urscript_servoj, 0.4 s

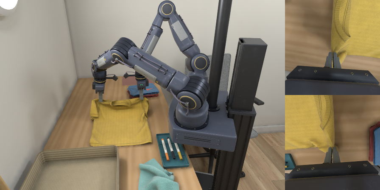R joints -18 37 -3 120 -32 33 23, 375 -112 888, -1 1 -100, 35 -94 -2, 3. L joints -15 68 13 60 -36 58 -119, 606 -26 889, 11 -5 -99, -35 93 -9, 4. Torso joints 548. Base. Camera 46 1000 1473, 25 -86 -44, -96 -27 -2
servoj([-0.3135, 0.6466, -0.0552, 2.0935, -0.5558, 0.5732, 0.4057]) # right
rq_move(247) # right
servoj([-0.2695, 1.1868, 0.2261, 1.0556, -0.6344, 1.0081, -2.0710]) # left
rq_move(247) # left
set_torso([0.548])
set_base([0.000, 0.000, 0.0000])

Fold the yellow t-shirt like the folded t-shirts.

servoj([-0.3039, 0.6727, -0.0862, 2.0935, -0.5840, 0.5363, 0.4106]) # right
rq_move(254) # right
servoj([-0.2795, 1.2185, 0.2183, 1.0404, -0.6459, 0.9736, -2.0548]) # left
rq_move(253) # left
set_base([0.000, 0.000, -0.0005])
